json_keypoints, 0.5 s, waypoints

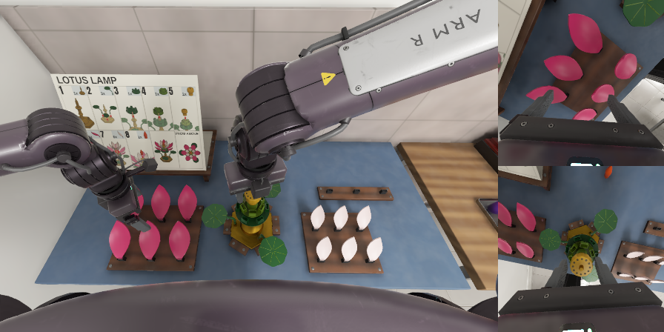R 343 -7 213, 5 3 -100, 29 -96 -1, 52. L 344 299 119, 1 0 -100, -87 -49 0, 104. Base. Head 0 54. Camera 128 2 628, 58 0 -81, 0 -100 0
{"right": {"points": [337.3, -10.4, 333.1, 333.1, 27.6, 213.8, 353.8, -41.4, 212.8]}, "left": {"points": [343.8, 298.9, 238.7, 290.3, 268.6, 118.5, 398.5, 328.7, 119.0]}, "base": [0.0, 0.0, 0.000], "head": [0.000, 0.946]}

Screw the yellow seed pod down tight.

{"right": {"points": [340.1, -9.5, 332.9, 308.8, 1.0, 212.1, 378.9, -15.2, 214.0]}, "left": {"points": [343.6, 298.7, 238.7, 290.2, 268.6, 118.4, 398.5, 328.6, 119.0]}, "head": [0.002, 0.946]}
